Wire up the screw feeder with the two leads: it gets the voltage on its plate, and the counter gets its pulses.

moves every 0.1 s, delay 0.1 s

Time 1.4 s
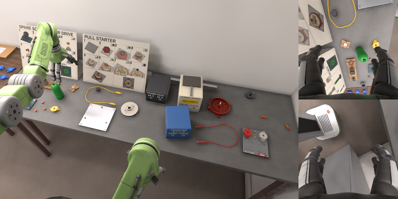C552 R491699307500600501572499570126t518426647i518574647m482574647r482426647e453665245 L377700459501600500457501410126t518574647i518426647m482426647r482574647e375647382

R500500499 L500499498
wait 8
L501498498t500499500i500501500m500501500r500499500
Rt500506500i500494500m500494500r500506500 L502496496500497499500t500494500i500506500m500506500r500494500
Rt500512500i500489500m500489500r500511500 L502494493501493497500t500488500i500512500m500512500r500488500
Rt500511500i500489500m500489500r500511500 L503492489501489495500t500489500i500512500m500512500r500488500
Rt500509499i500489499m500489499r500511499 L503490487500486493500t500491500i500511500m500511500r500489500
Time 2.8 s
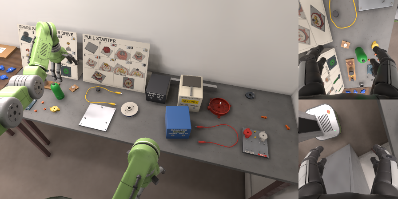C552 R491699307500600501572499570115t518435647i518565647m482565647r482435647e453665245 L378699458504600501463503407114t518565647i518435647m482435647r482565647e374651380

Rt500506500i500489500m500489500r500511500 L503489487500485493500t500494500i500511500m500511500r500489500
Rt500505500i500489500m500489500r500511500 L504488487500485493500t500495500i500511500m500511500r500489500
Rt500506500i500488500m500488500r500512500 L504489486500485493500t500495500i500511500m500511500r500489500
Rt500507500i500496500m500496500r500504500 L504489486500484493500t500493500i500504500m500504500r500496500
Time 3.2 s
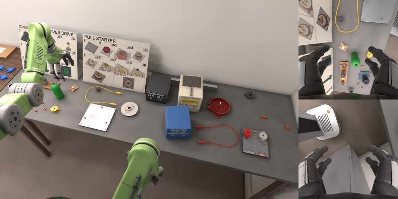C552 R491699307500600501572499570091t518444647i518551647m482551647r482449647e453665245 L379693452515599504488506401090t518556647i518449647m482449647r482551647e372658377

Rt500508500i500496500m500496500r500504500 L504489486500484493500t500492500i500504500m500504500r500496500
Rt500508500i500497500m500497500r500503500 L504488486500485493500t500491500i500503500m500503500r500497500
Rt500504500i500487499m500487499r500513499 L504489486500485492500t500496500i500513499m500513499r500487499
Rt500498500i500499500m500499500r500501500 L505489486500485492500t500502500i500501500m500501500r500499500
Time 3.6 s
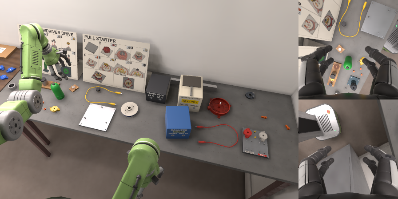C552 R491699307500600501572499570078t518453647i518547647m482547647r482453647e453665245 L381689447523597509510507401078t518547647i518453647m482453647r482547647e370663372

Rt500501500i500501500m500501500r500499500 L504489486500485493500t500499500i500499500m500499500r500501500
Rt500510500i500488499m500488499r500512499 L504489486500485493500
Rt500503500i500502500m500502500r500498500 L505489486500485493500
L505489486500485493500
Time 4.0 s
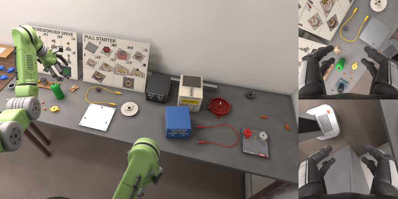C552 R491699307500600501572499570065t518457647i518539646m482539646r482461646e453665245 L383685442530594516533505406075t518546647i518455647m482455647r482545647e369666365

L504490487500486493500
L503491489500487494500
L503493491500490495500
L502495493500494497500
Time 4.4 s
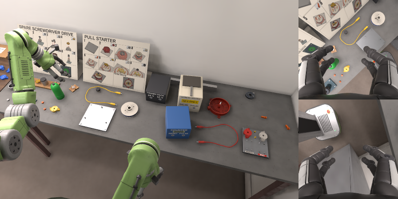C552 R491699307500600501572499570074t518455647i518545647m482545647r482455647e453665245 L385681437535591523552501415075t518546647i518455647m482455647r482545647e368669360

L501497496500497498500
hold
hold
hold
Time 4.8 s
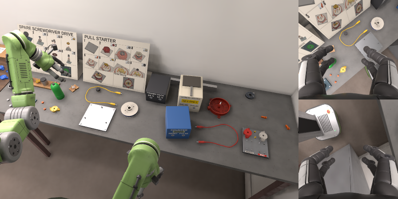C552 R491699307500600501572499570075t518455647i518545647m482545647r482455647e453665245 L385680436536590524556500417075t518546647i518455647m482455647r482545647e368670360

hold
hold
R501499497 L501498498
hold
L500498498
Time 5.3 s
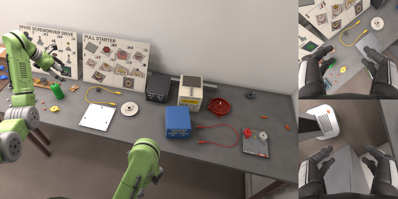C552 R491699307500600501572499570075t518455647i518545647m482545647r482455647e453665245 L385680436536590524556500417075t518546647i518455647m482455647r482545647e368670360

R500500498 L500499498
hold
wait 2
R502500498500499499500
R505500498499498498500
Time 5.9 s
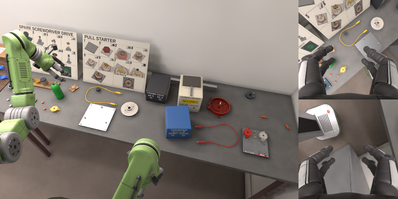C552 R491699307500600501571499570075t518455647i518545647m482545647r482455647e453665245 L385680436537590524556500417075t518546647i518455647m482455647r482545647e368670360

R508501497499497496500
R512501496498496494500
R516501495497495493500
R520500494497493491500
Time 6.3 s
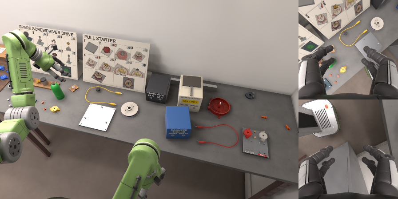C552 R495700305507600498568496574075t518455647i518545647m482545647r482455647e454666245 L385680436537590524556500417075t518546647i518455647m482455647r482545647e368670360

R523499494496492490500
R526498494495491488500e501500501
R529497494494489486500e501500501
R532495494493488485500e501502501
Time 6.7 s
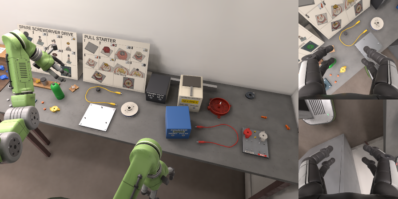C552 R508699303526596493554492584075t518455647i518545647m482545647r482455647e454666246 L385680436537590524556500417075t518546647i518455647m482455647r482545647e368670360

R535492494492487483500e501503502
R537489495491486482500e501503502
R539485497489485481500e502503502
R540481499488484480500e502503503
